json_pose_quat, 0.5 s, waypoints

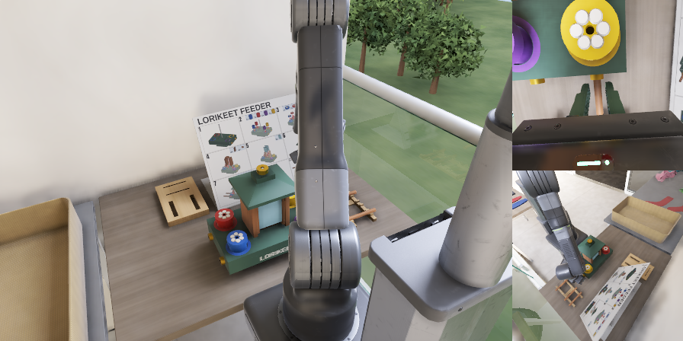R 397 -186 59, -1 25 -97, 100 1 0, 24. Base. Camera -294 258 738, 76 -31 -57, -41 -91 -6
{"arm": {"position": [0.397, -0.186, 0.059], "rotation": [0.093, -0.699, -0.704, -0.089], "gripper": 0.024}, "base": [0.000, 0.000, 0.000]}

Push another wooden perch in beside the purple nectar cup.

{"arm": {"position": [0.357, -0.247, 0.092], "rotation": [0.092, -0.702, -0.701, -0.089], "gripper": 0.030}}
